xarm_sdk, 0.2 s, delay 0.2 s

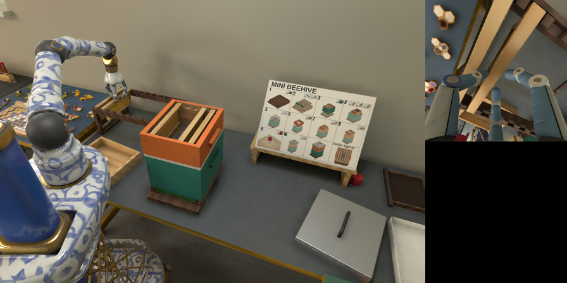R 666 -1 182, 2 4 -100, -38 -93 -5, 35, tips 0 -25 147, 22 13 146, -22 12 146. Base. Camera -601 -478 884, 78 -1 -62, -1 -100 0
arm.set_servo_cartesian([665.9, -1.0, 181.5, -177.4, -0.3, -22.2])
arm.set_gripper_position(207)
arm.move_thumb(0.0, -25.4, 146.8)
arm.move_index(21.9, 12.8, 146.5)
arm.move_middle(-22.0, 12.5, 146.3)
base.move(0.0, 0.0, 0.0)

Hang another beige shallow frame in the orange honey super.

arm.set_servo_cartesian([666.1, -1.2, 176.8, -177.4, -0.4, -22.2])
arm.set_gripper_position(74)
arm.move_thumb(0.0, -22.7, 146.1)
arm.move_index(15.1, 8.4, 146.6)
arm.move_middle(-15.3, 8.8, 146.5)
